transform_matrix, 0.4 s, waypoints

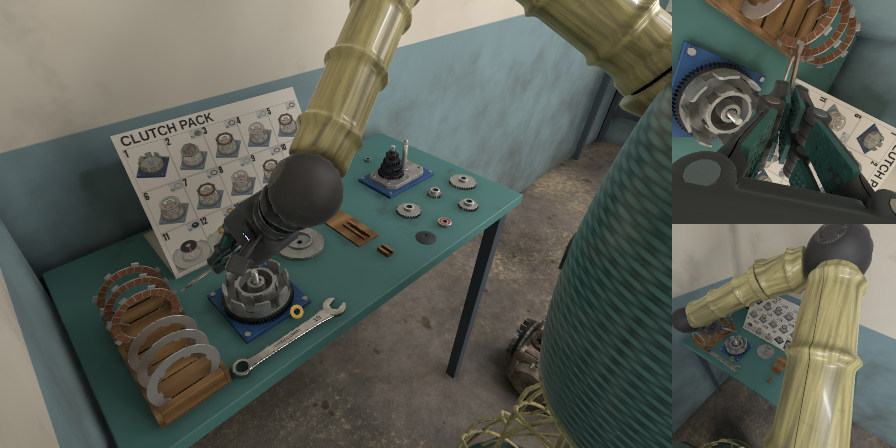R 614 259 172, 67 11 -74, 74 4 68, 3. Base. Camera 179 522 597, 51 -62 -60, -78 -63 -1
matrix: -0.105 0.737 0.668 0.614 0.993 0.040 0.113 0.259 0.056 0.675 -0.736 0.172; gripper: 0.003
base: 0.000 0.000 0.000

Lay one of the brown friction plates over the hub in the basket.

matrix: -0.235 0.423 0.875 0.591 0.972 0.105 0.211 0.192 -0.003 0.900 -0.436 0.123; gripper: 0.000
